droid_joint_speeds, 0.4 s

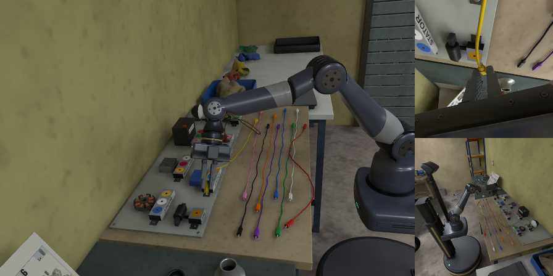R joints -19 50 46 32 71 77, 634 313 102, 6 55 -83, -90 -33 -28, 12. Torso joints 392. Base. Camera 372 1089 684, 26 -85 -46, -96 -24 -11

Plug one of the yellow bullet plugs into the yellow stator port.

[-0.06, 0.11, -0.45, -0.42, 0.23, -0.32, 1.00, 0.000, 0.000, 0.000, 0.000]
